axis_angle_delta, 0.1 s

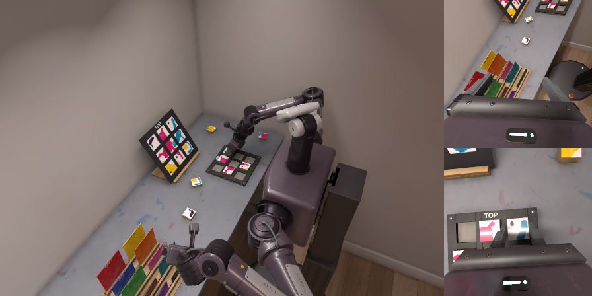R 475 -351 31, 45 0 -89, 1 -100 0, 45. L 284 351 286, 49 -47 -73, -86 -40 -32, 110. Base. Camera -65 734 1180, 34 -65 -68, -89 -45 -3

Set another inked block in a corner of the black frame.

right position: 0.0 0.0 -0.1; gripper: 3.5
left position: 0.0 0.0 0.0; rotation: -0.32 -0.95 -0.04 0.1
base: 0.0 0.0 0.0
